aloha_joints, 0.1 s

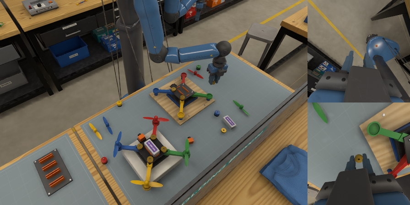R joints -18 4 101 0 -104 68, 442 -100 876, 1 0 -100, -77 -64 -1, 25. L joints 67 -9 121 0 -112 -57, 191 480 910, 0 0 -100, 18 -98 0, 33. Torso joints 748. Base. Camera 437 -993 1720, -23 58 -78, 93 38 0
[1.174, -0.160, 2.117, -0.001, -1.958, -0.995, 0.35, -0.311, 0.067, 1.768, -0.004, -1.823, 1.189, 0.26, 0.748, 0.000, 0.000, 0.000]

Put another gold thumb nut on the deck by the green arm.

[1.174, -0.160, 2.117, -0.001, -1.958, -0.995, 0.35, -0.270, 0.027, 1.907, -0.003, -1.931, 0.885, 0.00, 0.748, 0.000, 0.000, 0.000]
